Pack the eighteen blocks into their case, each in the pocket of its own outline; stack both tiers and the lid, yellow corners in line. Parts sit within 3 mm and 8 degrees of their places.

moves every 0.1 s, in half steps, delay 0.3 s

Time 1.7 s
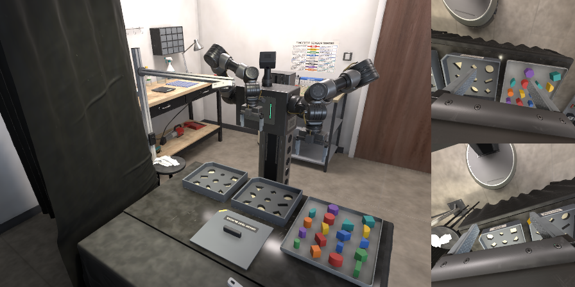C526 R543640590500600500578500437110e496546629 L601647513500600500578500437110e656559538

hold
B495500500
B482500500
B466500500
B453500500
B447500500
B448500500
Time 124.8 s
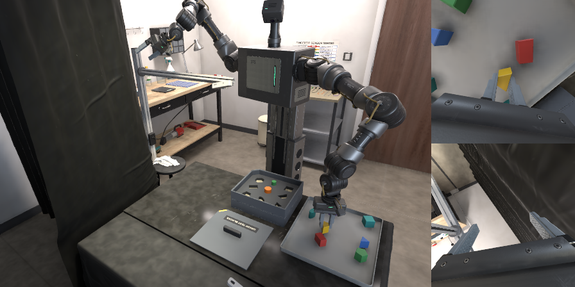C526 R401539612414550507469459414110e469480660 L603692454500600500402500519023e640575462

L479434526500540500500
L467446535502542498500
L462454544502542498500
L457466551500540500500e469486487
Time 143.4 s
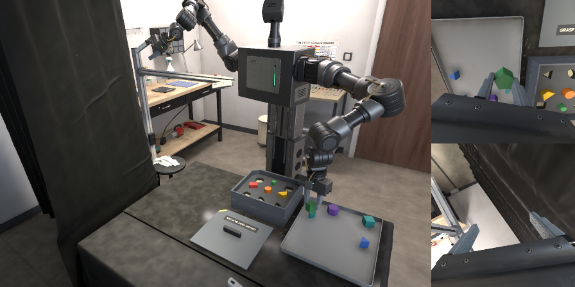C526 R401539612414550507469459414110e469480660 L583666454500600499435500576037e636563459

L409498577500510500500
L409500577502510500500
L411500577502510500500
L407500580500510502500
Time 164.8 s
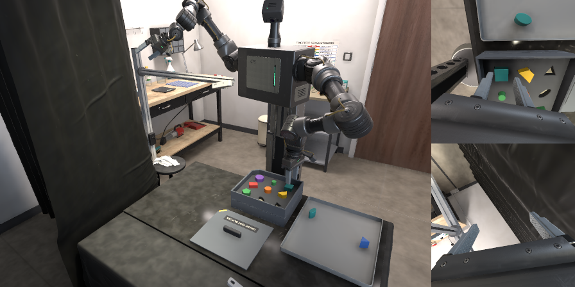C526 R401539612414550507469459414110e469480660 L580672505500600500423500436044e612581459

L518498474500540500500e536482500
L518498474500540500500
L518498474500540500500
L518498474500540500500
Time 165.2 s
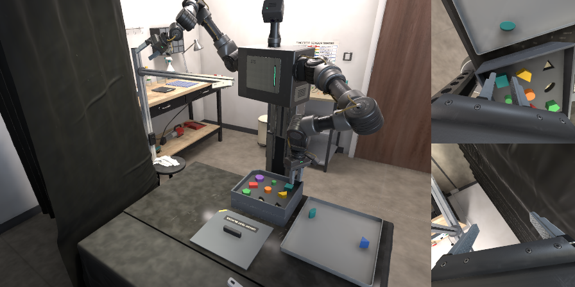C526 R401539612414550507469459414110e469480660 L584671500500600500408500460032e621578458

L518500474500540500500
L518500474498542500500
L518502474500542500500
L518504476500540500500
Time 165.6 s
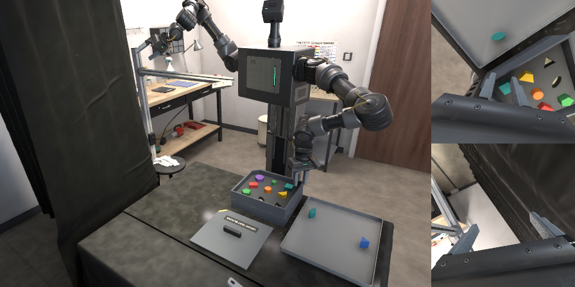C526 R401539612414550507469459414110e469480660 L587671495500600500401500486032e628575459

L516504474500540500500
L516506474498540500500
L516508474500540500500
L518510476500540500500
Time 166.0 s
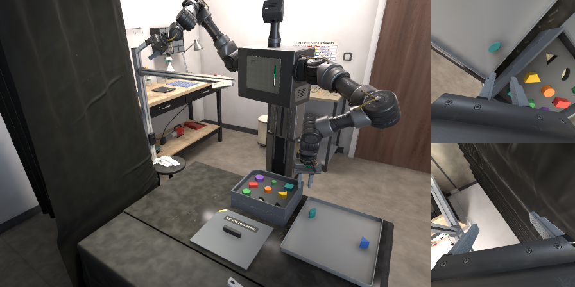C526 R401539612414550507469459414110e469480660 L590671490500600500401500515032e635573460

L516512478500542500500
L516514478500542500500
L512516479500542502500
L512518481500540502500e511496505
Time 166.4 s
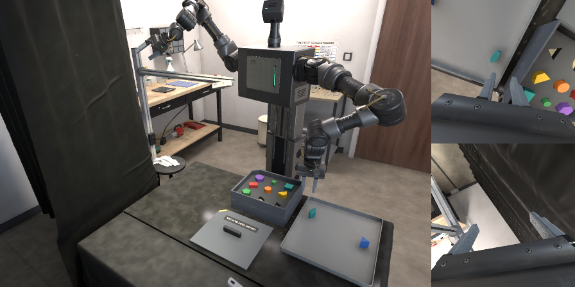C526 R401539612414550507469459414110e469480660 L594673485500600500409500542032e640572461

L512522483500540500500
L511526485500538500500
L509534487500532500500
L507542489498522500500
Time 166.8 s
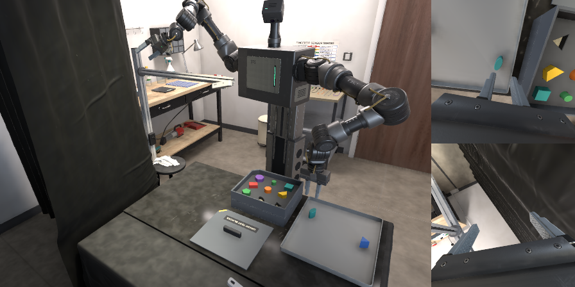C526 R401539612414550507469459414110e469480660 L596676481500600500425500566032e644572463

L505542491
L504538496500504500500
L500528498
L500520502
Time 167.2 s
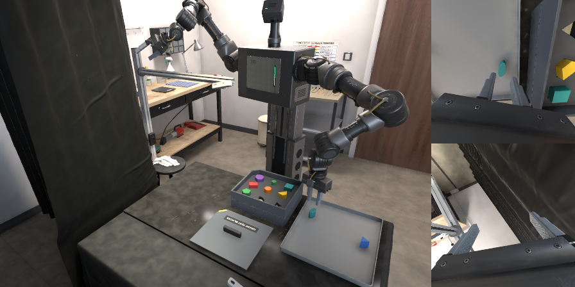C526 R401539612414550507469459414110e469480660 L598684478500600500439500579032e643574463

L500510502
hold
hold
hold
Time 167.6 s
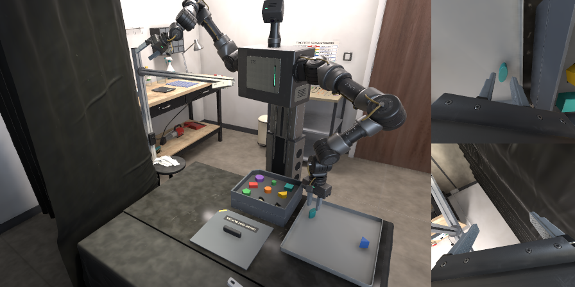C526 R401539612414550507469459414110e469480660 L598689478500600500440500580032e642577463

L500518498
L500534498500498500500
L500538498
L500526500
L500512500
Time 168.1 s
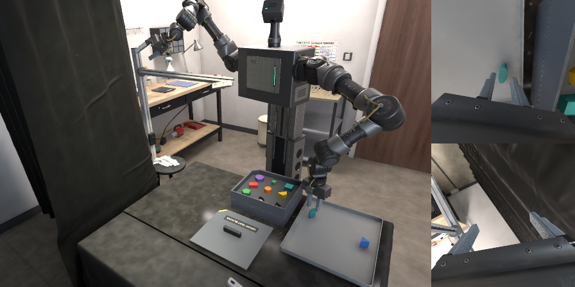C526 R401539612414550507469459414110e469480660 L598691478500600500440500580032e641578463

hold
hold
L500500500500500500468
L500500500
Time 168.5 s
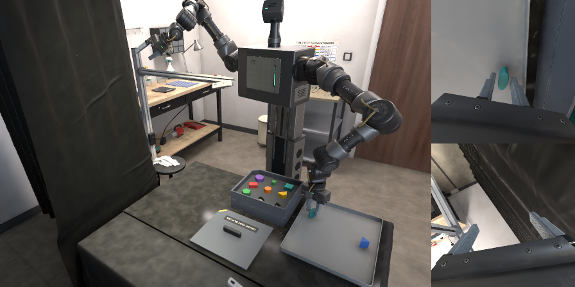C526 R401539612414550507469459414110e469480660 L598696478500600500439500579032e639581463

hold
hold
L500496500
L500472500
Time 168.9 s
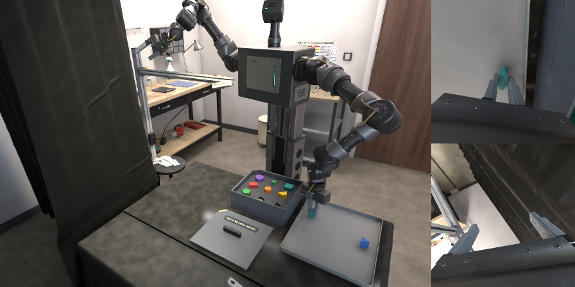C526 R401539612414550507469459414110e469480660 L598696478500600500439500579019e639581463

L500444500500498500500
L498422500500488500500
L492414503500476500500
L482416504500468500500e510460495
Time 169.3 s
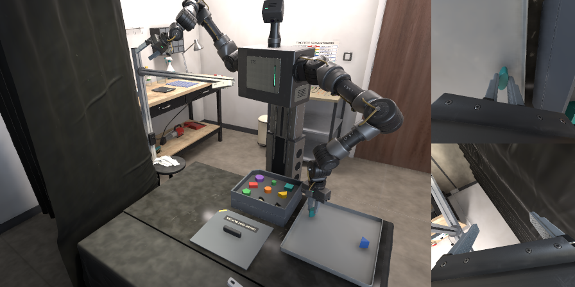C526 R401539612414550507469459414110e469480660 L598693478500600500439500579018e640580463

L471422507500462500500e489468491
L455434511500460500500e466478485
L439448514500460498500
L427464515500462498500
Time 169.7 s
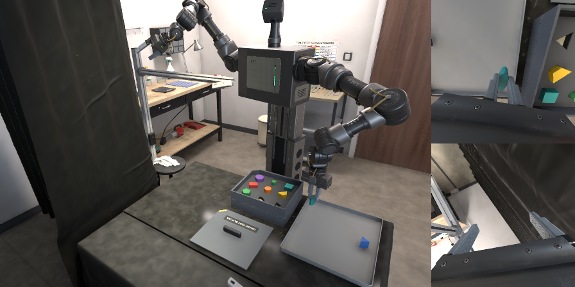C526 R402539612414550507469459414110e469480660 L596676478499600500427500568018e645572463

L419478518502462500500
L417490518502460500500
L417498518500460500500
L418500520500462500500
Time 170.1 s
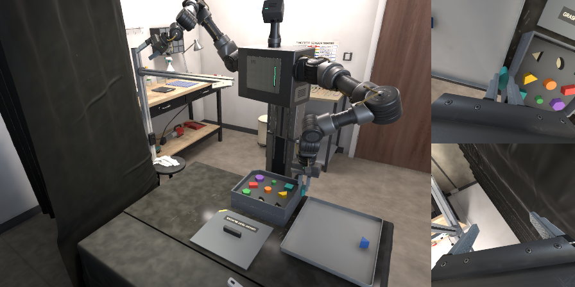C526 R401539612414550507469459414110e470480660 L584667481500600500411500546018e635569459

L418500520500462500500
L417498518500460500500
L417500518500460500500e408504505
L417506518500462500500
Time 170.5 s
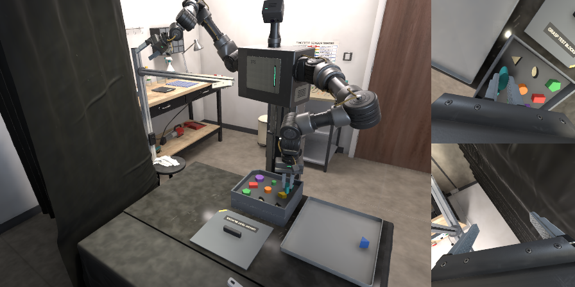C526 R401539612414550507469459414110e469480660 L567666485500600500402500520018e617572457

L421516518500464500500
L441532516500470500500
L463542510500480502500
L482544504498490502500
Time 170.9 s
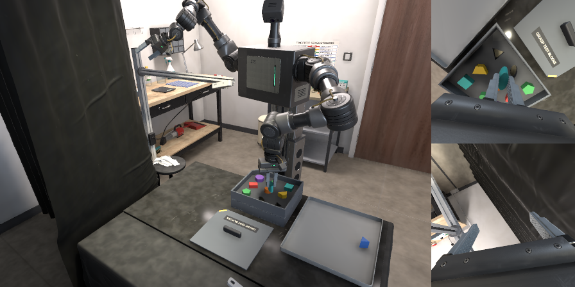C526 R401539612414550507469459414110e469480660 L551667488500600500400500493018e599573457

L494538501
L500526500
L502516500
L500508500
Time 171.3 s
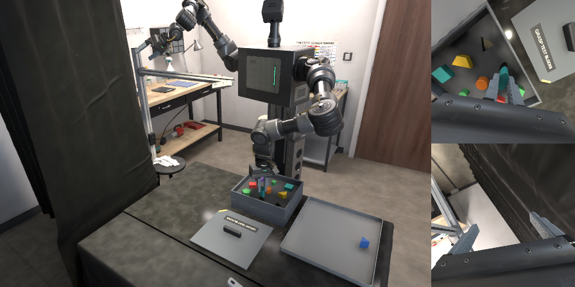C526 R401539612414550507469459414110e469480660 L544675490500600500402500481018e590579460

hold
hold
hold
L500508500
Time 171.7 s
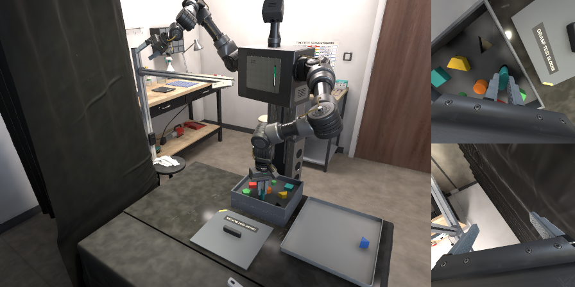C526 R401539612414550507469459414110e469480660 L544678490500600500402500481018e590582461

L500516500
L500520500502498500500
L500518500
L500520500500500500500
L500522500
